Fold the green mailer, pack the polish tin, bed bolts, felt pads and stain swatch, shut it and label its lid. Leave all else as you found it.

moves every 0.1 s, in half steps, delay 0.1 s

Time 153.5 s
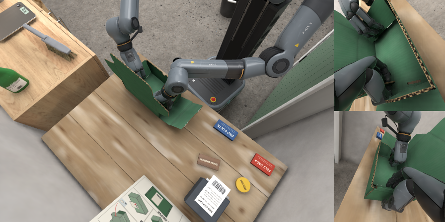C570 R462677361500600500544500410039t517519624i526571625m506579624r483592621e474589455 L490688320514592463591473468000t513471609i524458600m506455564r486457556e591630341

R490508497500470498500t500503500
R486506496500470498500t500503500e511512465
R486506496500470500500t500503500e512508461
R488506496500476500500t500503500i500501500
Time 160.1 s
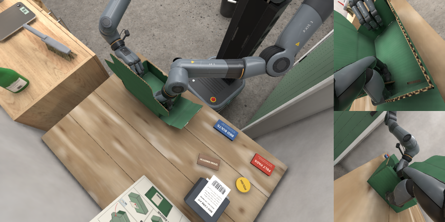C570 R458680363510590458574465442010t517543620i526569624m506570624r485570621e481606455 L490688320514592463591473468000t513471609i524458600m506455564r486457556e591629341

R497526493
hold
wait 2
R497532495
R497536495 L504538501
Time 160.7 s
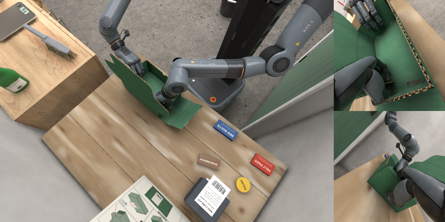C570 R458680363509590458574466442010t517543619i526569624m506570623r485570621e481606455 L490687320514592463591473468000t513471609i524458600m506455564r486457556e591629341

R497538495
L504538501
R497540493
L504540501
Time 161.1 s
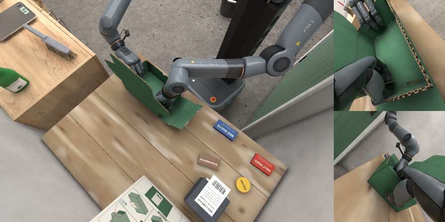C570 R458680363509590458573466441009t517543619i526569624m506570623r485570621e481607454 L491687320513592463591474467000t513471609i524458601m506455564r486457556e591629341

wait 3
R497542493
hold
hold
R497540493
hold
hold
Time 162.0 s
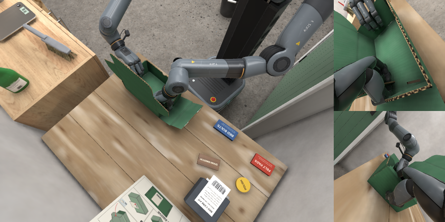C570 R458680363509591458573466441009t517543619i526569624m506570623r485570621e481607454 L491687320513592463591474467000t513471609i524458601m506455564r486457556e591629341

Rt502513495i499487497m500497499r500497499
Rt501509497i499490498m500498500
Rt501505499i499492499m500499500r500498500
Rt501503500i499493499m500500501r500499500
R497540495t501502500i500494499
R496538497t501503500i500495499m500501500
R496538497t501503500
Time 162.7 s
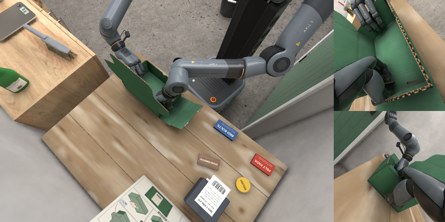C570 R458681362509590458573465441014t517539621i526569624m506570624r485570621e481607454 L491688320513592463591474467000t513471609i524458601m506455564r486457556e591629341

R496538499t501503500i500496500 L504540501
R494536501t501504499m500501500
R493538503 L504540501
R493538503
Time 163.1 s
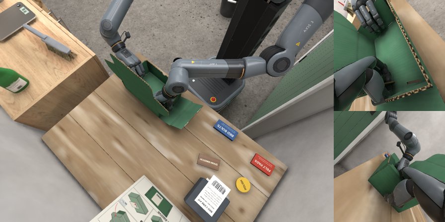C570 R458682361509590458573465441018t517536622i526570624m506571624r485570621e482608453 L491688320513592463591474468000t513471609i524458601m506455564r486457556e591629341

R493540503t501504499
R493540503
R493540503i500496499
R493540505
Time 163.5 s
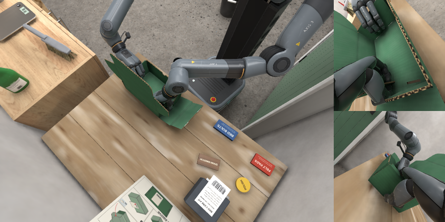C570 R459683361509591459573466441019t517535622i526570624m506571624r485570621e482608452 L491688320513592463591474467000t513471609i524458601m506455564r486457556e591629341

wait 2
Rt501509498i499494500m500499500
Rt503518493i499488498m500496499r500498500
R493536505t504525489i499484496m500494498r500497499
Rt504526489r500496499
Rt504525489m500497499 L504540501
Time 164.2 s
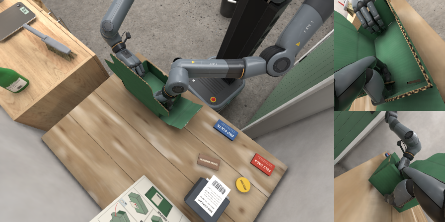C570 R459683361509591459573466440015t516536622i525567624m506568623r485568621e482608452 L491688320513592463591474467000t513471609i524458601m506455564r486457556e591629341

R493534505
Rr500498500
hold
hold
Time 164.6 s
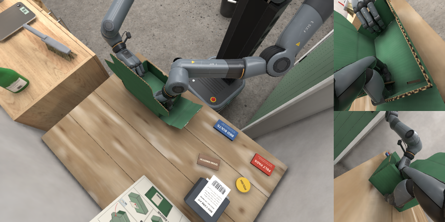C570 R459683361508591460573468440012t516537622i525565623m506566622r486566620e482607453 L491688320513592463591474467000t513471609i524458601m506455564r486457556e591629341

hold
R491532505
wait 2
L491508495500500498500
L488508496501502496500e497480475
R493532505 Le498462455
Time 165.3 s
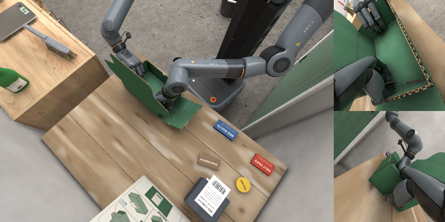C570 R458683361508592460573468440011t516537622i525564623m506566622r486566620e482607453 L490687320514592463591474467000t513471610i524458602m506455564r486457556e591629341

Rr500498500 Le499454449
L493512495e499452453
Le494450457
Le489448462
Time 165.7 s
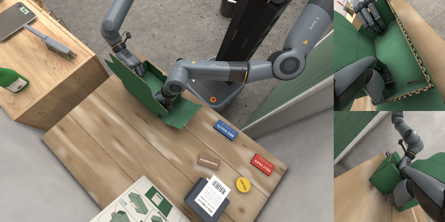C570 R458683361507592460573468440011t516537622i525564623m506566622r486565620e482607453 L490687320514592463590473467000t513471610i524458602m506455564r486457556e591620331

Rr500501500 Le487446466
L490512497e484446471
Lt507477489e481448477
Rr500498500 L496518497t503488495i500503499e488460484
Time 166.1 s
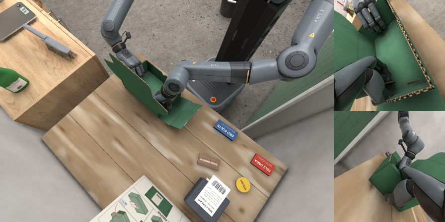C570 R458683361507592460573468440011t516537622i525564623m506566622r486566620e482607453 L490687320514592463590473467000t513471610i524458602m506455564r486457556e588609323

L502524502502500500500t500500499i500501500e501486492
L503524505t500501500i500499501
Rr500501500 L501516504t500502500i500498501
L498504500500502498500t500502500i500497502
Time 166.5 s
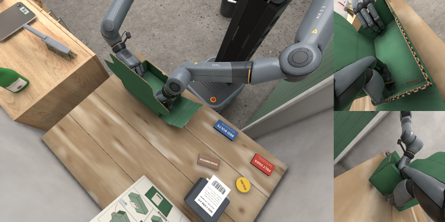C570 R458683361507592461573468439011t516537622i525563622m506566622r486565621e481607454 L491688321513592463591474468000t512473610i524458601m506455564r486457556e587604321

L496492497t500503499i500495502
Rr500499500 L496464499t502506499i501483505m500501505r500502504
L498430502t504507498i502475507m500500506r500501505
L500412512504498503500t504504498i502474506m500500506r500501505
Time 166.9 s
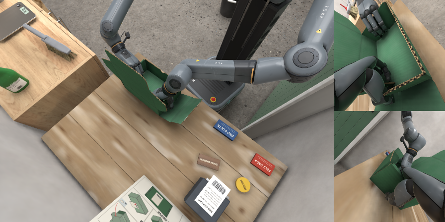C570 R457684362508591460573468440005t516542620i525562622m506566622r486566621e482608453 L491681321513592463591474467009t513478609i524450603m506456566r487458558e589602319

R506524499t504519492i499489498m500498500r500496499 L505408525507492509500t504501498i502483504m500500506r500503505
R508526497 L509432548513484520500t503499499i500497502m500500505r500502506e541486482
R507526497 L514468573520476531500t502498499i500503501r500501506
R507528497 L514496589525472538500t500498500m500500502r500499503
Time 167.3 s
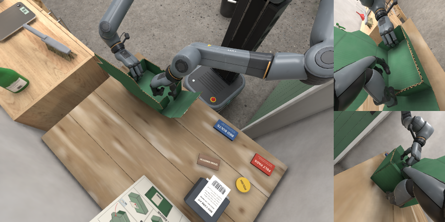C570 R457684362510590458573465441004t516543620i525562623m506565622r486565621e482608452 L493664330506595470595486473021t518481607i526430609m506456573r487460565e596596314

L512506597527472540500
R502530500 L512510599529472540500t500499501i500501500
R502532500 L510512600528470542500t500498500
L500524597522468544500
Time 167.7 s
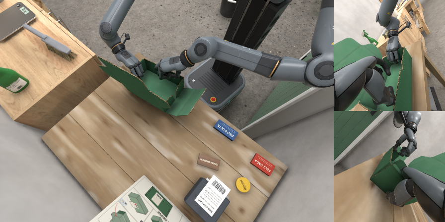C570 R459684361511590458574464443004t515544620i525562623m506567623r485570622e483609450 L496664353478597489597522498017t514478607i526433609m506456575r487460567e613617322

Ri499490497r501493498 L484540597516466543500
R487530508t506519491r501493498 L463558590507466537500t505500501
Rm500496499r501493498 L444576579499466532500t507502501e483592647
R489532507i500496499r501493498 L445574563496470526500t507503501e468560623
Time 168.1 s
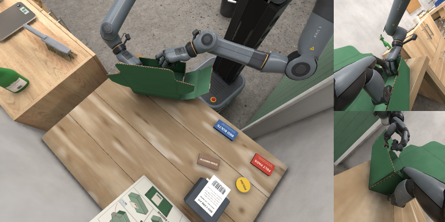C570 R459684361509591459576467444005t510540621i524556621m506567623r485578622e483608450 L491670368456589488587545520014t514475607i526434609m506456575r487459567e617636342

Rr500494498 L457562546495478520500e467534588
R496530501t513525490r500495499 L471544530496486514500
L483534532t508503501
R490508497500500498500r500495499 L488508498500500498500t510505501i500498500 B500500500
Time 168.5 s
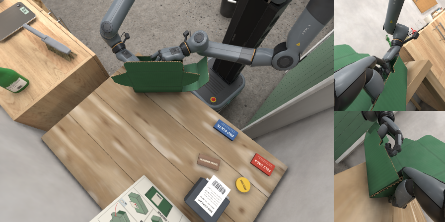C570 R458685362507591458577468444004t506538621i524552619m506566623r484582621e482608452 L485676373448584484579555529015t512476607i526434609m506456575r487459567e612643358

Rr500495499 Lt510506501
Ri500499500 L490504503t510506501
Lt508503501
L498504512
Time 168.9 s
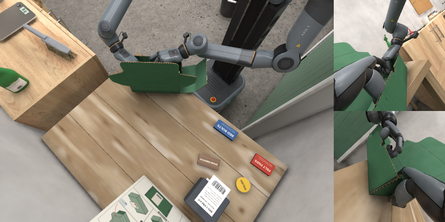C570 R455684363506591459577470445004t508539621i524554620m506566623r484582621e482608453 L484676371448585488581553527021t518481608i526432609m506456575r487459567e613643355

R509510491
L496504512t506501500
L497504508
L497502504t505500500
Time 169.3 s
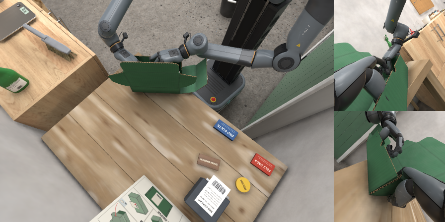C570 R455684363506591459577469444004t508539621i524554620m506566623r484582621e482608452 L484676371448585487580553527021t519481608i526432609m506456575r487459567e613643355

L498494500
L496484497
R509510493 L496468499t502500500
L498454502t501500499
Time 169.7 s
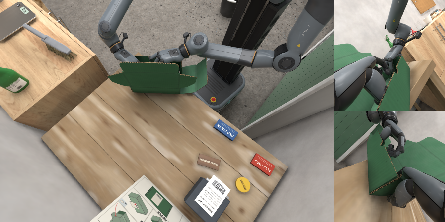C570 R456684363507591459577469445004t508539621i524554620m506566623r484582621e482608452 L484674370448584485580554527021t522481608i526432609m506456575r487459567e613643355

L500450500e493494493
R504510499 L500450500t499500499e492492489
L498452500t498500500e491494491
L498454498t498499500e491496491
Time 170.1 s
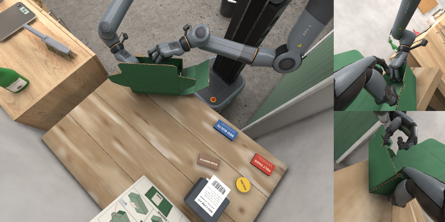C570 R456684362508591459577468445004t509541621i524556621m506567624r484582621e482608451 L484663370448584484579554528020t522480607i526432609m506456575r487459567e612641353

Rt509523491i499492498m500493498 L498464498t496498500
L498476498t497497500
L498488498t498496500
hold
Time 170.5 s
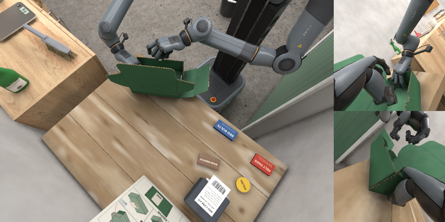C570 R456684362508591458577468445004t510541621i524556622m506567624r484581621e482608452 L484656369448584484579554529018t518478607i526432609m506456575r487459567e611641352

hold
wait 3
L500500500
hold
Rt508522489i499492496
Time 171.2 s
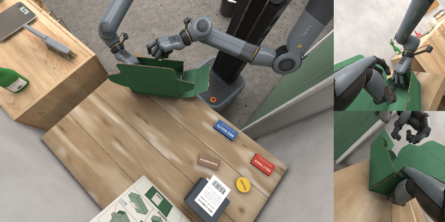C570 R456684362508591458577468445004t510541621i524557622m506568624r484581621e482608452 L484655369448584484579554529016t518476607i526432609m506456575r487459567e611641351

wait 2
R502504502t505515494i500494498m500495498r500497500
R502498502t501503499i500499500m500499500r500499500
R500492500t500499500i500501500m500501500r500501500
R500486500t500499500i500501500m500502500r500502500
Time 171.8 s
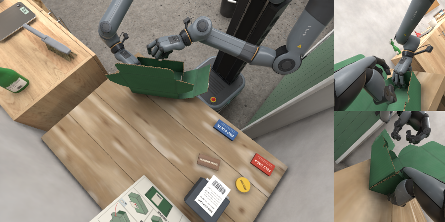C570 R457684362508591459577468444005t509541621i524557621m506568624r484581621e482608453 L484656369449584484579554529016t518476607i526432609m506456575r487459567e611641351

R500484500t500499500i500502500m500503500r500503500
R502490500t501500500i500502500r500503500
R502496500
R500500500
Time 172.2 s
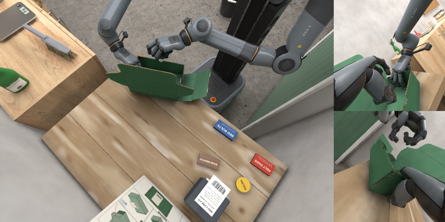C570 R456682362508591459577468444012t508537622i525560622m506571624r484584621e481607454 L484655369449584484579554529016t518476607i526432609m506456575r487459567e611641351

hold
Rt501501499r500498500
Rr500497500
Rt502502499i500499500r500496500
hold
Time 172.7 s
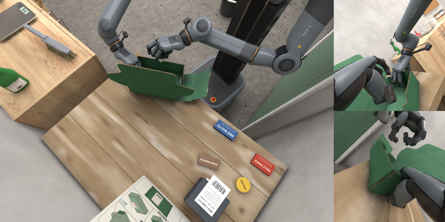C570 R456682362508591458576468444013t509537621i525561622m506571624r484583621e481607454 L484655369449584484579554529016t518476607i526432609m506456575r487459567e611641351

Rr500497500
hold
Rt501503500i500499500
Rr500498500
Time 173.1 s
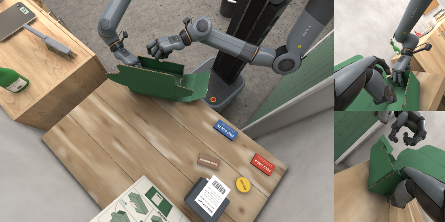C570 R456682362508591459576468444013t510536621i525561622m506571624r484581621e481607454 L484656369449584484579554529016t518476607i526432609m506456575r487459567e611641351

Rm500499500r500498500
R502498502t501504499i500498499m500498500
R504496503m500497500r500498500
R504496503r500498500
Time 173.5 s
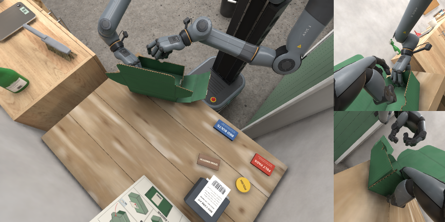C570 R457681362508591458577468444012t510537622i525560622m506570624r484580621e481607455 L484656369449584484579554529016t518476607i526432609m506456575r487459567e611641351

hold
Rt500504498
Rm500498499
Lt499502500i500498500
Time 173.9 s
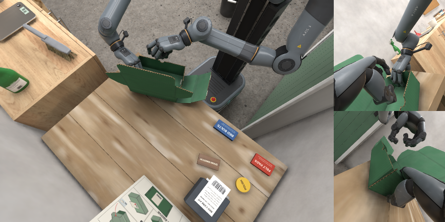C570 R457681362508591459576468444010t510537621i525560622m506569624r484580621e481607456 L484656369449584484579554529016t518476607i526432609m506456575r487459567e611641351

R500502502r500499499 L520498485500510488500t500507500i501493500
R500506502 L547496466500524470500
R502508500m500498500 L563494454502534460500t500505500e531434393
R502508498 L567494453504536458500e528416387
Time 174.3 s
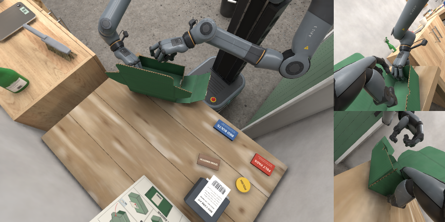C570 R457682363508591458576468444009t509538621i525560622m506568624r485579620e481607455 L490655365459591489589542519025t518482607i526426609m506456575r487459567e614637344

R500506498t500504500 L567494453504536458500
Ri500499500r500500501 L567496457504536456500
Ri500499500m500498499r500501501 L560512462504534460500
Rt501503499i500499500 L553534465503528466500
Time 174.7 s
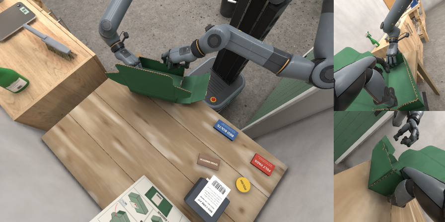C570 R457683362508591458576468444009t509539622i525560622m506568624r484579621e481608455 L508656355490600499599510491026t517483607i527425609m506456575r487459567e620614320

Ri500500499 L536560475501518478500
Ri500500499r500499500 L518580488
Rr500498500 L506578499
Ri500500501r500497500 L504562501
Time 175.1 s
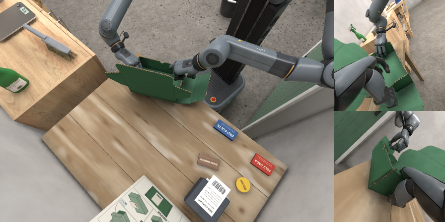C570 R457683362508591459576468444009t509539621i525560621m506568624r484579621e481608455 L513670351500600500599500483026t517483607i527425609m506456575r487459567e622612319

L502534500500500500500
Rt501502499 L502514500
R500500500
Rr500498499
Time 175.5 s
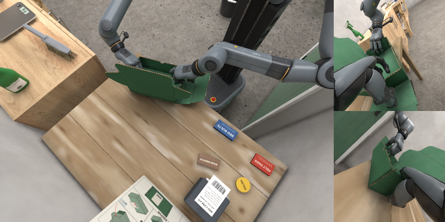C570 R457683362508591459576468444009t509538621i525560622m506568624r485578621e481608455 L513676351500600500599500483026t517483607i527425609m506456575r487459567e622615321

hold
hold
hold
L502498500
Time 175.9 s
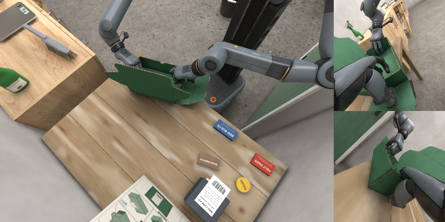C570 R457683362508591459576468444009t509538621i525560622m506568624r485577620e481608455 L513676351500600500599500483026t517483607i527425609m506456575r487459567e622615321

hold
Rt501502500
L500498500
Rr500498500
L500500498t500496500i500504500
L499502492500502500500t500495500i500505500
